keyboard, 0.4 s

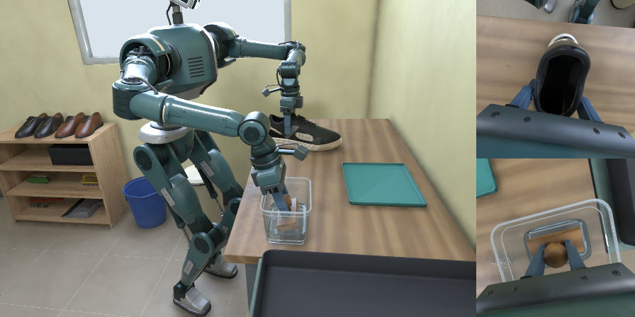R 81 457 706, 30 95 -5, -19 1 -98, 37. L 160 443 1214, 0 100 1, 33 -1 94, 70. Base. Camera 517, -3 42 91, 100 7 0

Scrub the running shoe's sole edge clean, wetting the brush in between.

R> r21 w1 x37 L> x9
